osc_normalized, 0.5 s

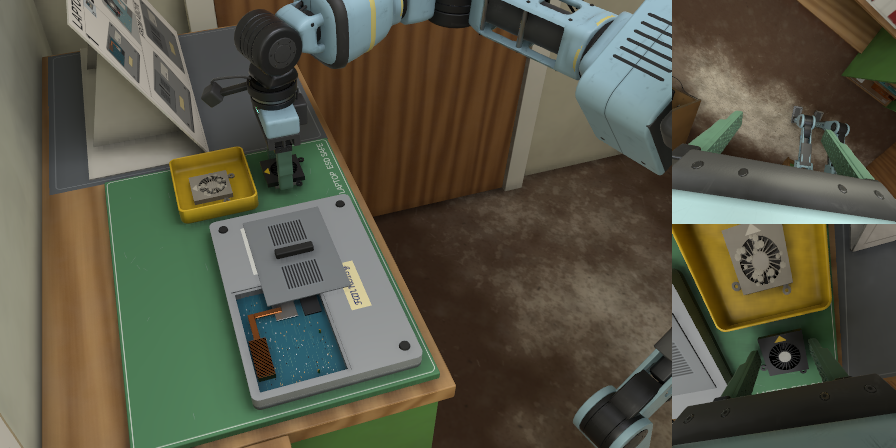R 438 -612 34, 1 1 -100, -33 -95 -1, 67. L 351 326 200, 0 0 -100, 0 -100 0, 110. Base. Camera 840 121 716, -40 -59 -70, -81 58 -2

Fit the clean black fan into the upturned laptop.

[0.000, 0.000, 0.068, 0.000, 0.000, 0.000, 0.20, 0.000, 0.000, 0.000, 0.000, 0.000, 0.000, -1.00, 0.000, 0.000, 0.000]
